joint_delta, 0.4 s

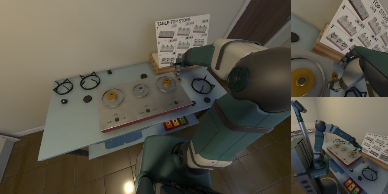R joints -4 9 117 17 0, 569 47 147, 0 0 -100, 100 6 0, 39, tips 15 9 125, 15 83 126, 6 44 74. Torso joints 479. Base. Camera 9 183 658, 54 8 -84, 14 -99 0

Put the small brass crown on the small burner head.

R559627425447499496t500503500i500498500m500500500 B500500500
